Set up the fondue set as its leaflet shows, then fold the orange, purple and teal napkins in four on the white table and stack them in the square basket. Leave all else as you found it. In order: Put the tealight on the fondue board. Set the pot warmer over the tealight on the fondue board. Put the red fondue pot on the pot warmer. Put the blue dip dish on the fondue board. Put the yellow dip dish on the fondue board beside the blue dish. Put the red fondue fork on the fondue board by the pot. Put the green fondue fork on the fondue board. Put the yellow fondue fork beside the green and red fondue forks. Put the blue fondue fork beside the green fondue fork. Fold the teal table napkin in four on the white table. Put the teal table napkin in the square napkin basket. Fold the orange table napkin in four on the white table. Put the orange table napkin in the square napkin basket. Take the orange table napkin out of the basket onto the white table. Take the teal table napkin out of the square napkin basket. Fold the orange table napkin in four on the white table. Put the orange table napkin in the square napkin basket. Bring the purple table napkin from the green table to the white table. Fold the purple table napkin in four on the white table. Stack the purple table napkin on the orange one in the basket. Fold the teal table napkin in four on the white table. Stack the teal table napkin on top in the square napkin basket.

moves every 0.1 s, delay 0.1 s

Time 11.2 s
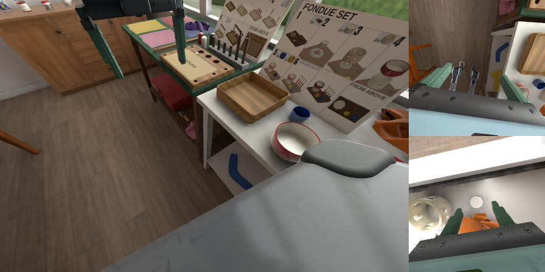C554 R696573341516598512561499421066e643522270 L476530315500600501590499544110e427493257 E474554

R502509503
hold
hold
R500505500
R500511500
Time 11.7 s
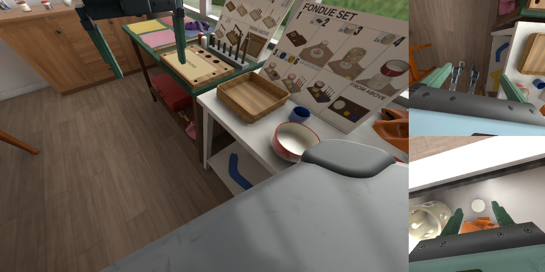C554 R696576342516598512558500419066e643525273 L476530315500600501590499544110e428493257 E474554

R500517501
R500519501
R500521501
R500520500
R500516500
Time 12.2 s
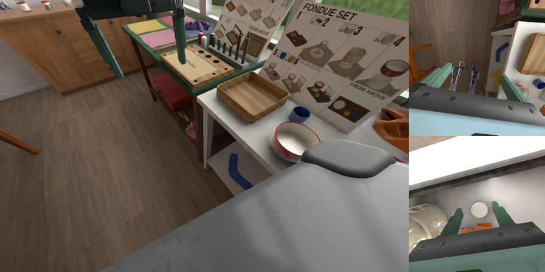C554 R696585343516598512558500419066e643526273 L476530315500600501590499544110e428493257 E474554

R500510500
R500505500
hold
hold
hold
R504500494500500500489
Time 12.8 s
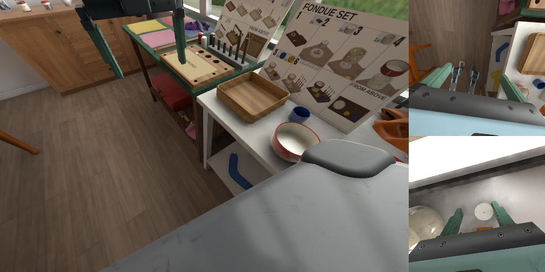C554 R696590343516598512558500419066e643527274 L476530315500600501590499544110e428493257 E474554

R507501489
hold
R502500498
R500500500
hold
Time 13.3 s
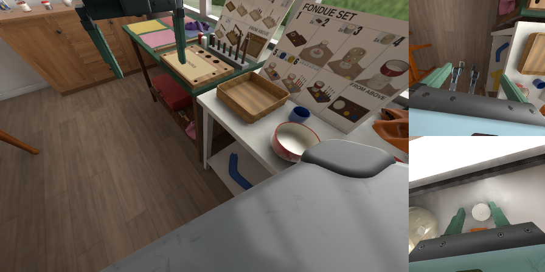C554 R698590340516598512558500419055e643527272 L476530315500600501590499544110e428493257 E474554

hold
hold
R500500500500500500496
hold
R500500500500500500496
